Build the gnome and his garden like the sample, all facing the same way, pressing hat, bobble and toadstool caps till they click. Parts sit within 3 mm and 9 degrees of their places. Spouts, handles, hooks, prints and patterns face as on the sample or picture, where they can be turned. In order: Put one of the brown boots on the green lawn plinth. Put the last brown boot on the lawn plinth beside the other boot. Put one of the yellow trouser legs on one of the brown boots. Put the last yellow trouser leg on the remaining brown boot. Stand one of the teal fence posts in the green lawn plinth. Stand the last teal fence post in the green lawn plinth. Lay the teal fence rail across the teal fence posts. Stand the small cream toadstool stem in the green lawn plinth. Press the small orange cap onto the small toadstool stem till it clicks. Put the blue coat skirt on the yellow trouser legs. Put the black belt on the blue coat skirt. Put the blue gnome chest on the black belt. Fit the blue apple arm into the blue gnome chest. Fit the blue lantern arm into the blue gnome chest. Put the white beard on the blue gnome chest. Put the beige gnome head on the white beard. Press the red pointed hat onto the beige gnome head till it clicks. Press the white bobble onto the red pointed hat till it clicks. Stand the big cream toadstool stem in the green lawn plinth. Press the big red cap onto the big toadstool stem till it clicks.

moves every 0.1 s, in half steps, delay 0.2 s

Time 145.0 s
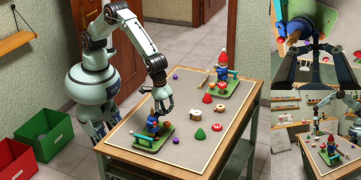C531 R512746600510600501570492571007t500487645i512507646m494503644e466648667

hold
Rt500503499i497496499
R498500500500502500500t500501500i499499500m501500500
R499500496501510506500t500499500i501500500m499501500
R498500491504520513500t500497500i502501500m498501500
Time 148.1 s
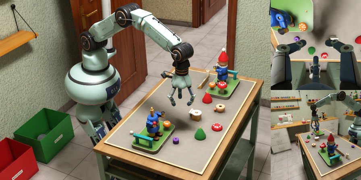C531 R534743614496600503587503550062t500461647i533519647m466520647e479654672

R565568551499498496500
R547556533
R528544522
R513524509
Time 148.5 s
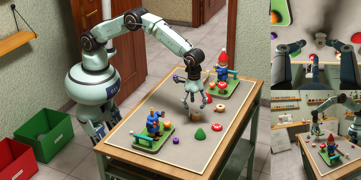C531 R550758626498600501586501550062t500461647i533519647m466520647e489661676

R504508503
hold
hold
hold
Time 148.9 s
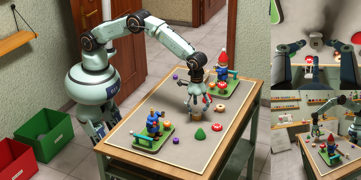C531 R552762628499600501586500550062t500461647i533519647m466520647e491665677

hold
R500512500498500500500
R502526500
R502530500
R500526498
R500520500
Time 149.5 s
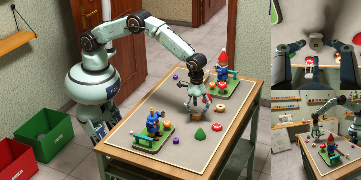C531 R553766628499600501586501550062t500461647i533519647m466520647e492667676

R500514500
R500508500
hold
hold
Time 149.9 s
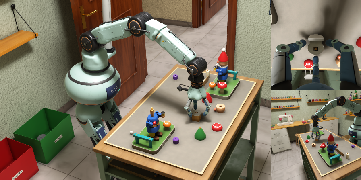C531 R553769628499600500586501550062t500461647i533519647m466520647e493668676

Rt500512500i490494500m511494500
hold
Rt500508500i493496500m507496500
Rt500504499i495497499m505497498
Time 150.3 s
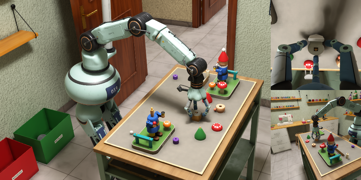C531 R553770627499600500586501550051t500467647i529517647m471517647e493669676

Rt500507497i490494496m510494495
Rt500511496i485491494m515491494
hold
Ri486493494m513492495
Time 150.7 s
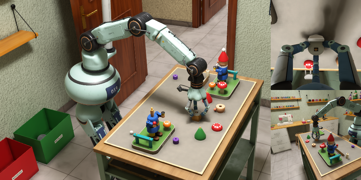C531 R553770627499600500586501550043t500471647i526515647m475515646e493668676

hold
Rm513493495
hold
R500486500
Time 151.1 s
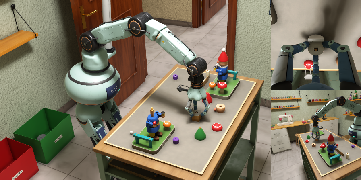C531 R553770627499600500586501550042t500471646i525514646m474514646e493669676

R500460500
R496434497498516500500
R491414494498546500500
R481412490500568500500
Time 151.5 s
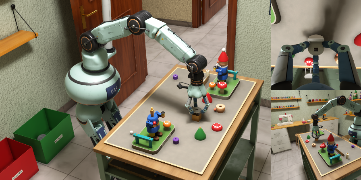C531 R553764627499600500587501549042t500471646i526514646m475514646e492666676

R470420484500578498500
R461436478500580498500
R456444473502582500500
R455452471502582500500
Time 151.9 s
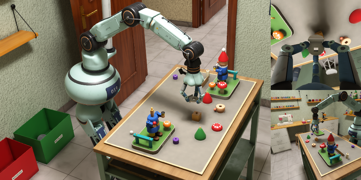C531 R548746625500600500600500501042t500471646i526514646m475514646e487656678

R453460471500582500500
R451466470500582500500
R451468470500582500500
R449470470500582500500
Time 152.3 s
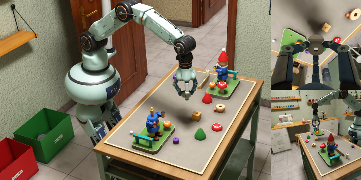C531 R538736619500600500582500443042t500471646i526514646m475514646e480650677

R449476470500582498500
R449476468500582498500
R447478467500582500500
R447480467502582500500
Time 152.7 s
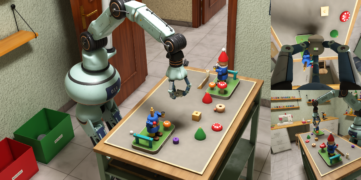C531 R527730612501600500533500406042t500471646i526514646m475514646e473645676

R445480467502582500500
R441482466500580500500
R436486463500582500500
R434494461500580500500
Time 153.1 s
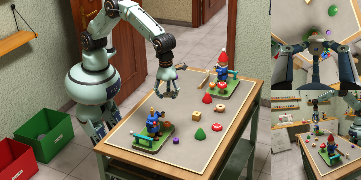C531 R515726605501600501472501404042t500471646i526514646m475514646e468643674

R433504458500578500500
R446518465500566500500
R464532477500550500500
R481532490500532500500
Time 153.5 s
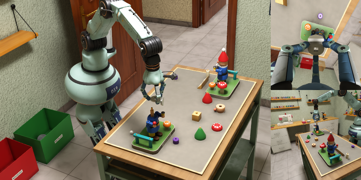C531 R501725596501600501424501435042t500471646i526514646m475514646e461641671

R494518497
R500502500500502500500
hold
hold
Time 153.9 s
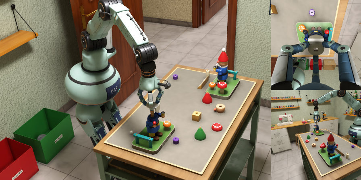C531 R497730594502600501412502452042t500471646i526514646m475514646e460643668

R500506500
R500514498502500500500
R502520498
R500524500
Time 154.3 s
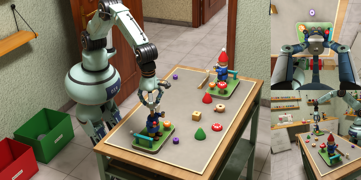C531 R497731594501600501413502452042t500471646i526514646m475514646e460643668

R500528502
R500530500
R500538500
R500546500
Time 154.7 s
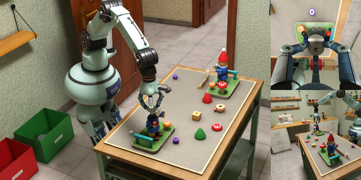C531 R498736594501600502412502452042t500471646i526514646m475514646e461645666

R500534500
R500516500
hold
hold
